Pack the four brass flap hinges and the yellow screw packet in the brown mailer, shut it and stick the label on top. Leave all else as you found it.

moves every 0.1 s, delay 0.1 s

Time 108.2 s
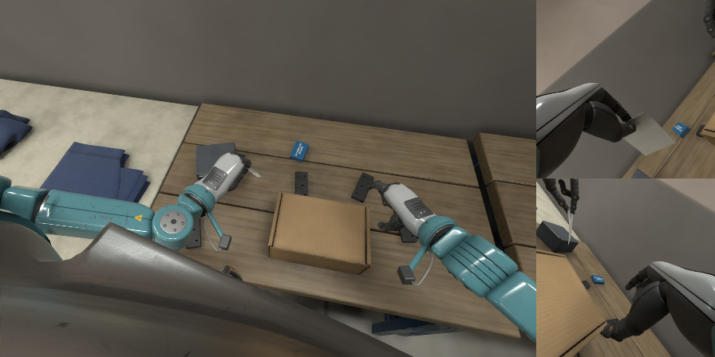C557 R565632314488591541474458587050t515502624i515591625m506544574e615587213 L493625335532572562456569442000t516458623i518448625m506455563e399580290 E523557

L526491491494518500500
L525492491494518499500e502489514
L525493491494519499500t503491497
L525494491494519499500
L525496490494519499500
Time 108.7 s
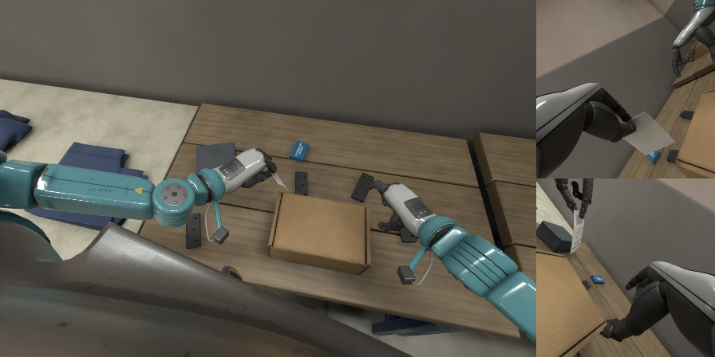C557 R565633314488591541474458587050t515502624i515591625m506544574e615587213 L507621330549577540439564453000t516458623i518448625m506455563e399575296 E523557

L525497489495519498500
L525499488495518497500
L526500487495518496500
L527501485496519496500
L528502484497519496500
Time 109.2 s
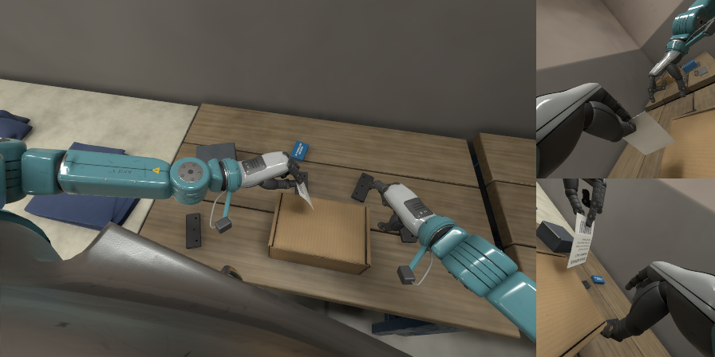C557 R565633314488591541474458587050t515502624i515591625m506544574e615587213 L521621322562577515429563470000t516458623i518448625m506455563e404576301 E523557

L529504483498519495500
L528506483498518494500
L525508484499517493500
L521509487501516492500
R494502502 L514514492501512493500
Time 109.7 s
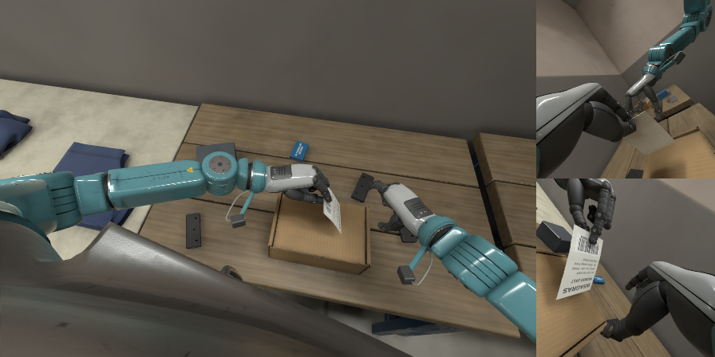C557 R565633314488591541474458587050t515502624i515591625m506544574e615587213 L535623313571570491429570492000t516458623i518448625m506455563e417591295 E523557

R483506504 L505522496501507496500t504491497
R470510506e481517511 L497527500
R460513508e473523514 L490527502
R459515508e470523513 L487524502
R467515506 L486522502
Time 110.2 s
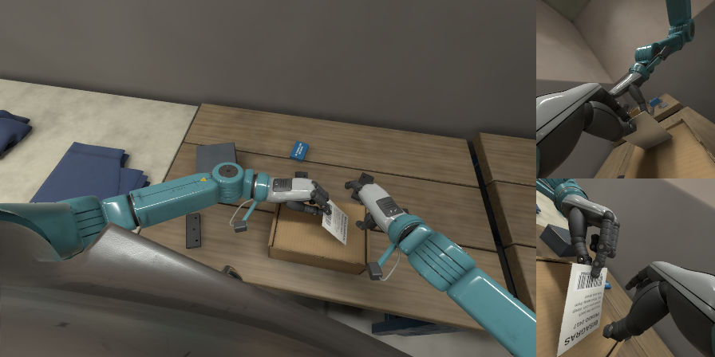C557 R552637317488591541474458587050t515502624i515591625m506544574e608593217 L535635312573567485433574499000t517458623i518448625m506455563e426600288 E523557

R478515504 L487519502
R486517503 L488517502
R492517501 L491513502
R497513500
R500510500 L499501501
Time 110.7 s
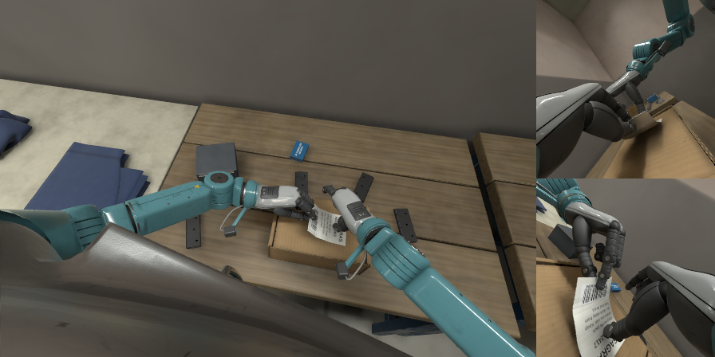C557 R543645318488591541474458587050t515502624i515591625m506544574e597601219 L529643313573567485433574499000t517458623i518448625m506455563e426601284 E523557

R501510500
R500511500
Rt500499500
Rt500498500
hold
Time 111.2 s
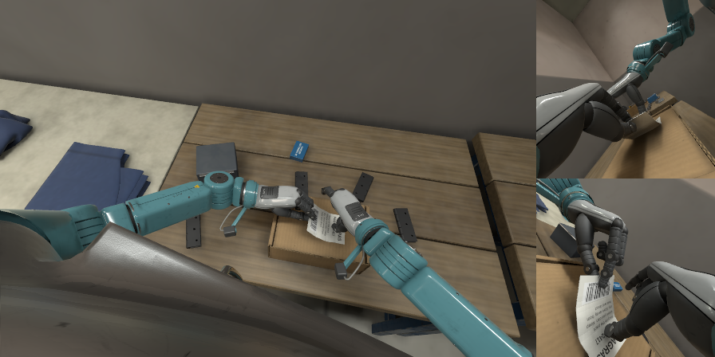C557 R542646319488591540474459587049t514504624i515591625m506544574e596601220 L529643313573567485432574499000t517458623i518448625m506455563e426602285 E523557

Rt501497500
hold
hold
Rt502496500 L500500502
hold
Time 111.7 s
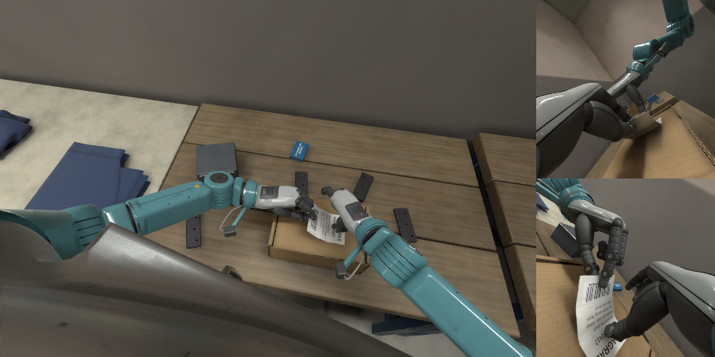C557 R542646319488591539474459587049t514503624i515591625m506544574e596601221 L529643313573567485432574499000t517458623i518448625m506455563e426601285 E523557

hold
Rt502495500 L500500502t503493497i500509496
Lt501498499i500503499
Lt500501500i500499500
Rt502494500 Lt500501500i501498500
Lt500502500i500498500
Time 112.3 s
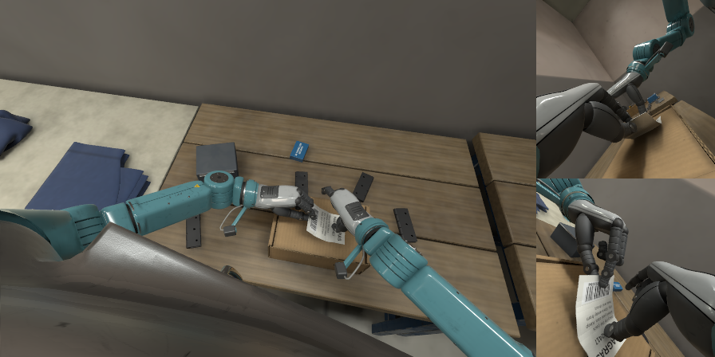C557 R542646319488591539474459587049t515503624i515591625m506544574e596601221 L529643313573567485432574499000t517459623i518447625m506455563e426601285 E523557

Lt500502500i500497500
Rt502494500 Lt499506500i499493500m500500502
Lt498512500i498491500m500501506
Lt498513500m500502507
Rt503493499 Lt498511500m500501507
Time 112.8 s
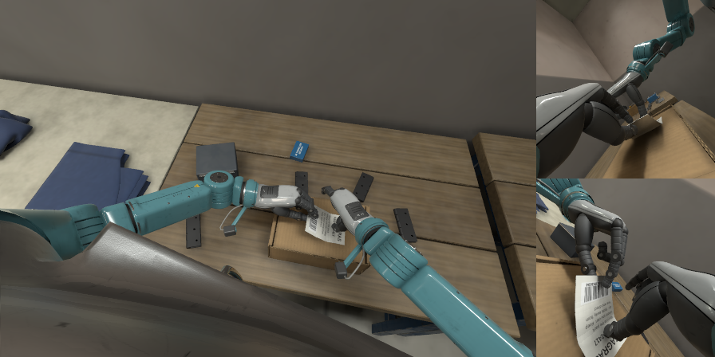C557 R542646319488591539474459587050t515503625i515591625m506544574e597601221 L529643313573567485432574499003t517466624i517440625m506455565e426601285 E523557

Lt498507500i499498500m500500505
Lt499504501i499499500m500500502
Lt499501501m500500502
Lm500500502
Lt500498500
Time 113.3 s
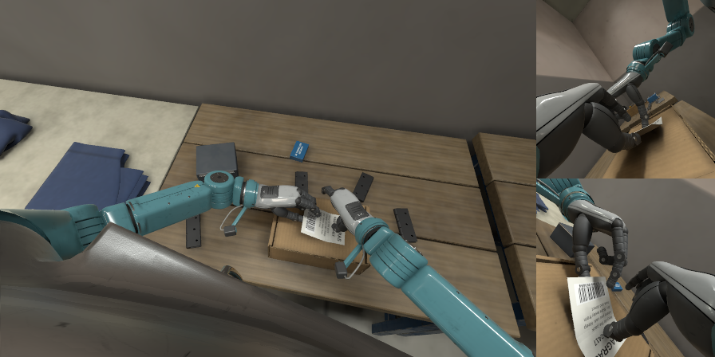C557 R542646319488591539474459587050t515502624i515591625m506544574e597601221 L529643313573567485432574499016t514477624i516436625m507457572e426601285 E523557

Lt500497500
Rt502493499 Lt500496500
L499500501t500496500
R501510499 L498499502t500497500
L498499502t500497500
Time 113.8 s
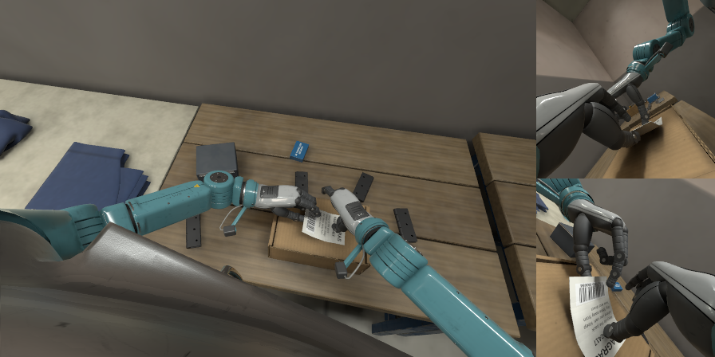C557 R542646319488591540474459587050t515502624i515591625m506544574e597601221 L529643313573567485432574499012t515473625i515436625m507457574e426601285 E523557

Rt502492500 L497498502
L497498502
L496497502t499499499
L494496502
L492495503
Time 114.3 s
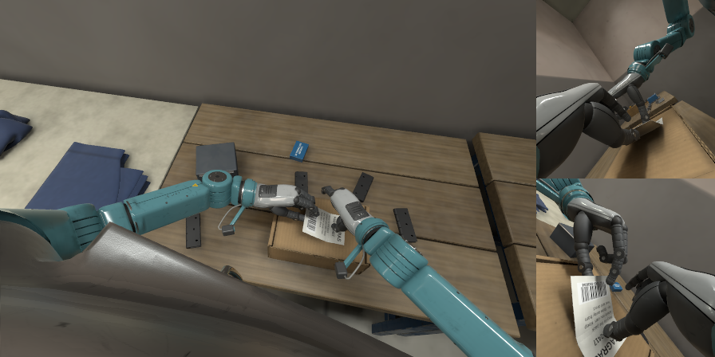C557 R542646319488591540474459587050t515503625i515591625m506544574e596601221 L528642313573567485432574499010t515471625i515436625m507457574e425601285 E523557

L490494504
Rt499490498 L489493504
Rt497490498 L487492503e488496498
Rt497489498 L491493502t501500500e491497498
Le496498499
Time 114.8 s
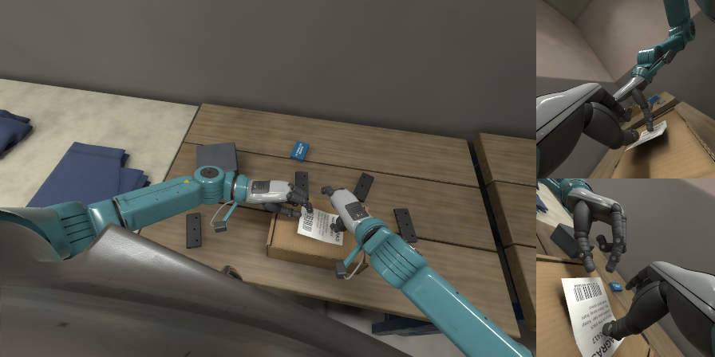C557 R542646319488591540474458587049t518503624i515591625m506544574e596601220 L524639314573567485432574499009t515470624i515436625m507457574e421599285 E523557

L499499501
Rt497490498
R503510499t496490498
L501500501
Rt497491498
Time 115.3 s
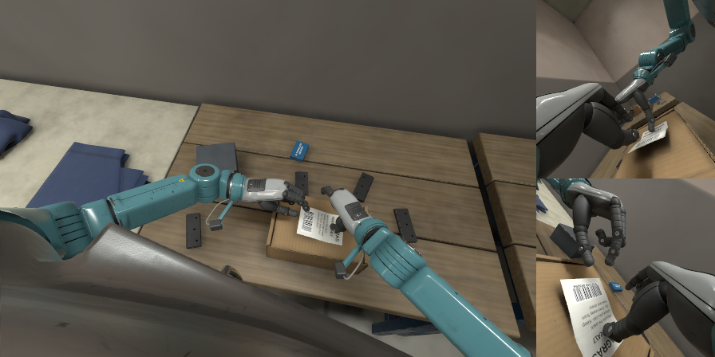C557 R542646319487591540474458587049t517503624i515591625m506544574e596601220 L522638315573567485432574499009t515471624i515436625m507457574e420599285 E523557

Rt498491499
Rt499492499 L502501500
Rt500493499
Rt500494499
L500500501
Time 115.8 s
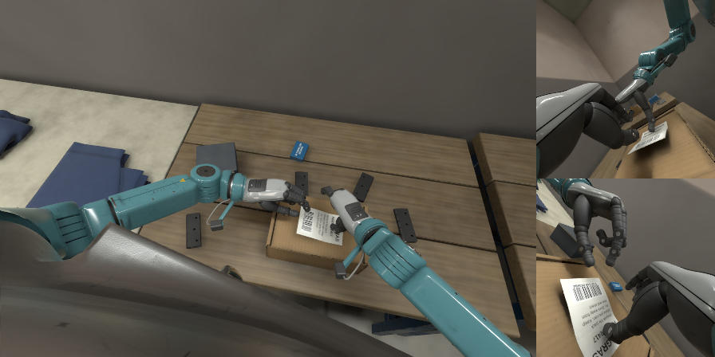C557 R542647319488591540474458587049t517503623i515591625m506544574e596601220 L523639314573567485432574499009t515471624i515436625m507457574e420599285 E523557

Rt500495499
R502507500t503494499 L499499501t500504500i500497500
R501500500t503494500 L491495501t500509500i500491500
R497491501t501494500 L481491502t500514500i500486500
R486486503t502495500 L468486501500499501500t500512500i500488500
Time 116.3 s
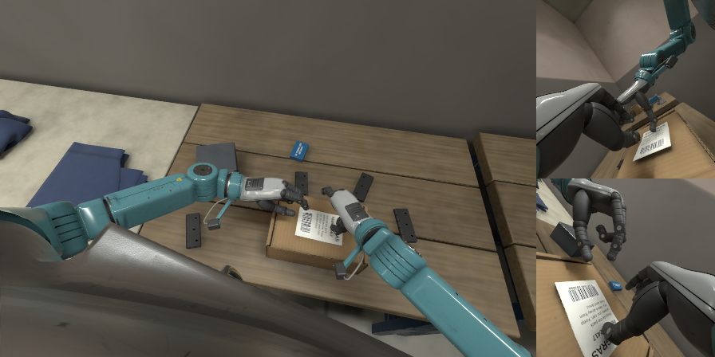C557 R542646318488591540474459587052t520501622i515591625m506544574e596601220 L520637315573567485432574499017t515476624i516430625m507457574e418598284 E523557

R477487504t496501501 L459482499500497502500
R479500504t496503502 L455482496501493504500
R486512503t496503502 L457484493503488507500
R493515501t498502501 L461487491504486509500
R498513499 L465488490503486509500
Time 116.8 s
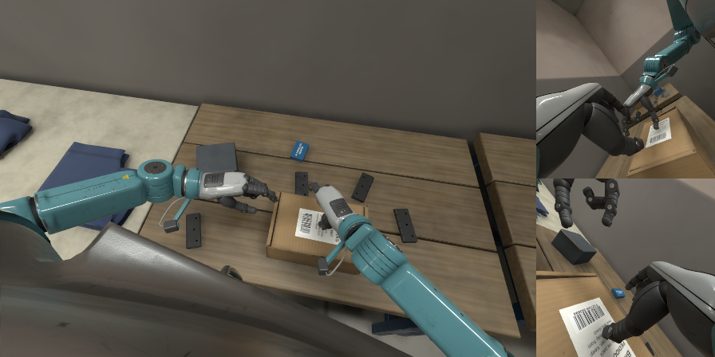C557 R534646320488591540474458587052t516501624i515591625m506544574e590604222 L499629313568573496427568492032t515486624i515421625m507457574e398586278 E523557

L468490490503486508500
R501509500 L470492492503487508500
L476494494502489506500
R501507501t502499500 L483496496502493504500
R500501502 L491499498501496502500
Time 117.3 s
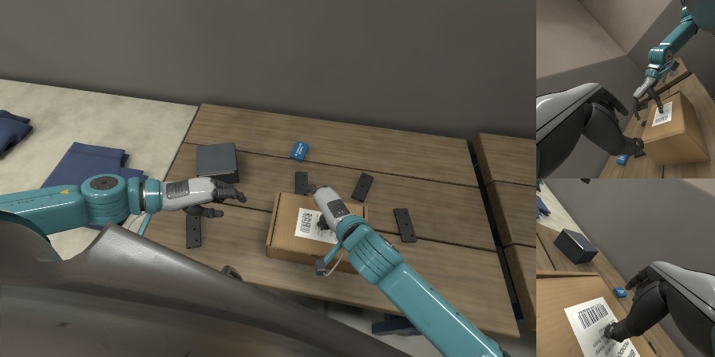C557 R533646320488591540474459587050t514503624i515591625m506544574e589604223 L483624310557581515422558478032t515486624i515421625m507457574e383570268 E523557

R497493503 L497500500
R487488506
R479488508e488502512
R479499507
R486511505
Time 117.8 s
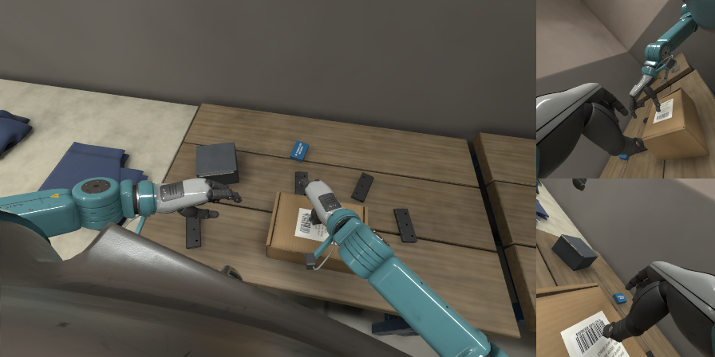C557 R527642323488591540474458587050t516502624i515591625m506544574e586604225 L482624310555582516422558477032t515486624i515421625m507457574e381568264 E523557

R493516502t499500500
R498513500
R500509499
hold
Rt501498500
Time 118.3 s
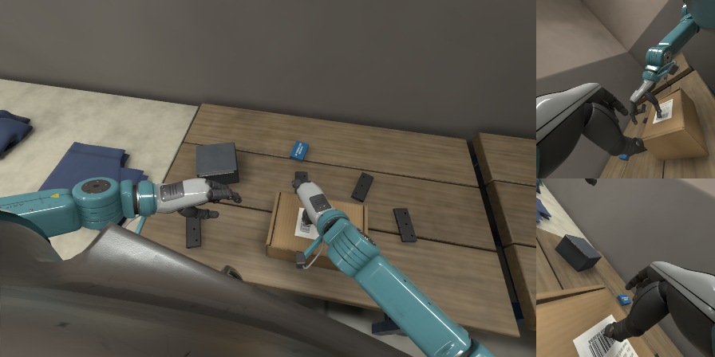C557 R524646324488591540474458587049t514504624i515591625m506544574e582606227 L482624310555582516422558477032t515486624i515421625m507457574e381568265 E523557

R502507501
R503501500t502498501
R507493499t502497501
R518486495
R529485490t500499500
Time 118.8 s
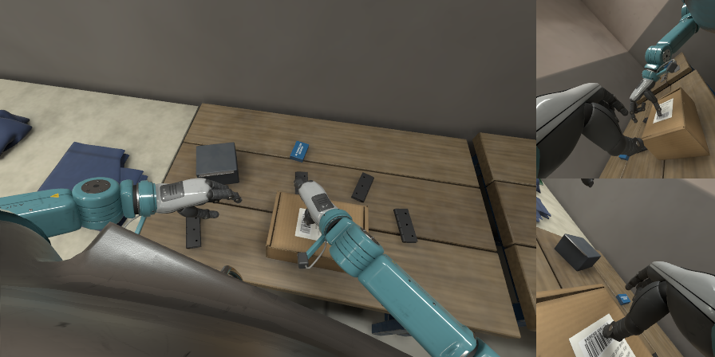C557 R526644323488591540474458587051t516501625i515591625m506544574e583605226 L482624309555582516422558477032t515486624i515421625m507457574e381568264 E523557

R535493487t499501499
R534501488
R526510491
R515514495
R507515497
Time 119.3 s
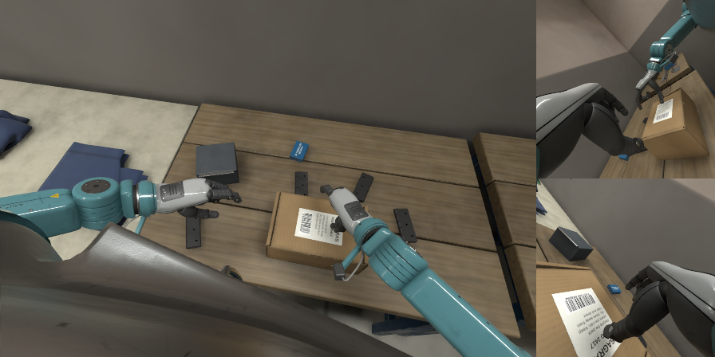C557 R542644317488591541474458587051t515502624i515591625m506544574e596601219 L482624310555582516422558477032t515486624i515421625m507457574e381568264 E523557

R502512499
R500509500
Rt500499501
hold
hold
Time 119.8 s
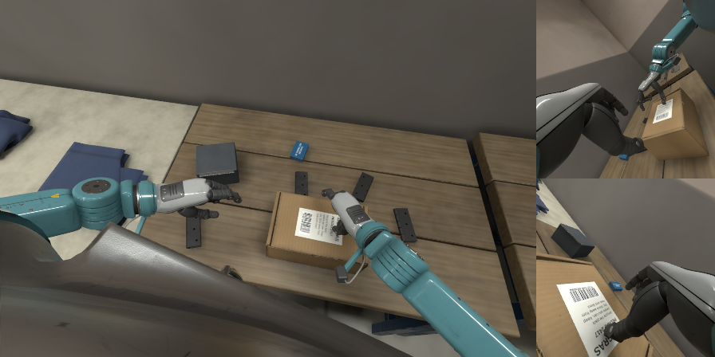C557 R542646317488591540474458587049t514503624i515591625m506544574e596601218 L482624310555582516422558477032t515486624i515421625m507457574e381568265 E523557

hold
Rt501498500
hold
Rt501497500
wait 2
R503496500t502497500
R507483499t502496500
R516468495t501497499e524485495
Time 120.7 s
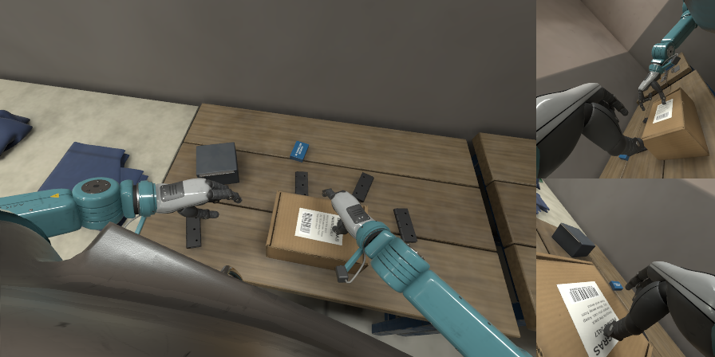C557 R543646317488591539474459588050t515502625i515591625m506544574e597601218 L482624310555582516422558477032t515486624i515421625m507457574e381568265 E523557

R526464486t499501500
R537469479
R544477475
R547481473
R547482472
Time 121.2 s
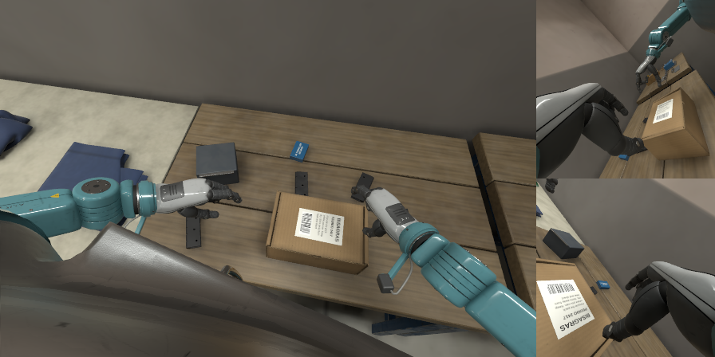C557 R558631309488591541474458587051t515501625i515591625m506544574e613589210 L482624310555582516422558477032t515486624i515421625m507457574e381568264 E523557

R546483473
R543484475
R535487480
R525491486
R513496493
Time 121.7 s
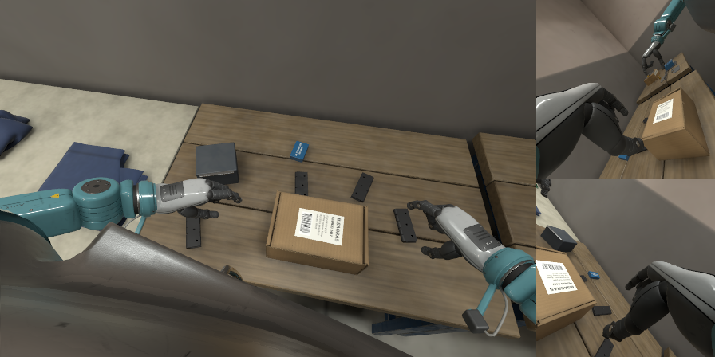C557 R580622296488591541474457587051t515502625i515591625m506544574e626569194 L482624310555582516422558477032t515486624i515421625m507457574e381568264 E523557

R504498498
hold
hold
hold
R500501500
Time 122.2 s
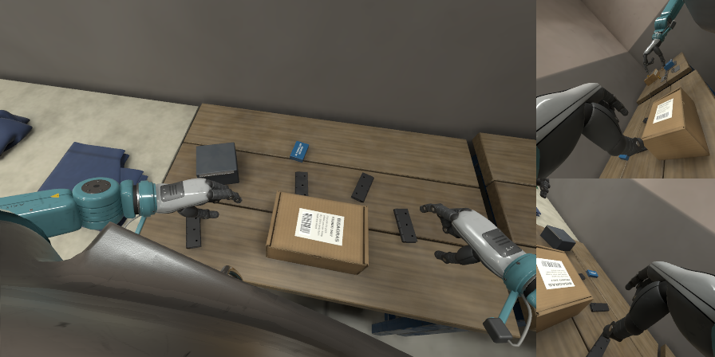C557 R584621294488591541474458587051t515502625i515591625m506544574e628565192 L482624310555582516422558477032t515486624i515421625m507457574e381568264 E523557

hold
hold
hold
hold
hold
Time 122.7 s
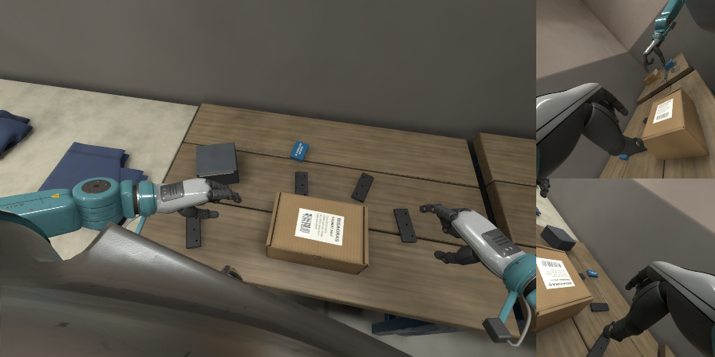C557 R584621294488591541474458587051t515502625i515591625m506544574e628566192 L482624310555582516422558477032t515486624i515421625m507457574e381568264 E523557

done
